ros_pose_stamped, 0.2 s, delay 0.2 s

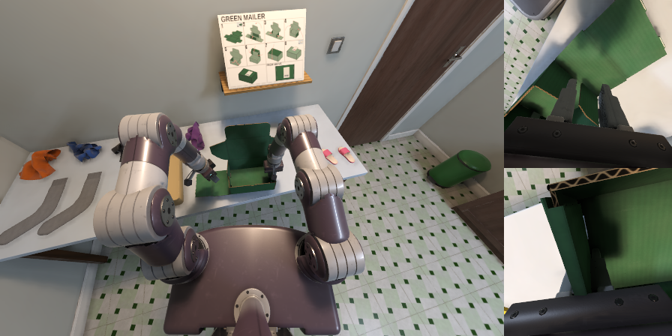R 488 -107 840, 1 0 -100, -12 99 -1, 13. L 423 189 932, 14 -19 -97, 73 68 -3, 35. Base. Head 0 57. Camera 13 1 1651, 54 0 -84, 0 -100 0
right_pose: {position: {x: 0.4877, y: -0.1072, z: 0.8397}, orientation: {x: -0.060, y: 0.998, z: -0.002, w: 0.003}}
right_gripper: {position: 0.0131}
left_pose: {position: {x: 0.4234, y: 0.1894, z: 0.9324}, orientation: {x: 0.395, y: 0.911, z: -0.060, w: 0.105}}
left_gripper: {position: 0.0346}
base: {forward: 0.0000, left: 0.0000, turn_left: 0.000}
head: {pan: 0.001, tilt: 0.996}

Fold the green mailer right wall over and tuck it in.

right_pose: {position: {x: 0.5004, y: -0.1055, z: 0.8738}, orientation: {x: -0.114, y: 0.994, z: -0.001, w: 0.003}}
right_gripper: {position: 0.0073}
left_pose: {position: {x: 0.4021, y: 0.2250, z: 0.9382}, orientation: {x: 0.256, y: 0.953, z: -0.089, w: 0.135}}
left_gripper: {position: 0.0226}
head: {pan: 0.004, tilt: 0.996}
